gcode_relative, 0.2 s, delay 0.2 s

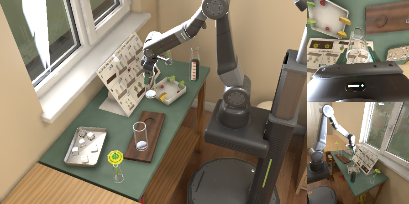R 507 5 206, 20 3 -98, -15 99 0, 58. Base. Camera -104 1158 1220, 34 -66 -67, -91 -41 -6

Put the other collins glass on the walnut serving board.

G91 G1 X-15.3 Y41.8 Z-14.4 A-0.3 B-0.1 C0.4 S52.5
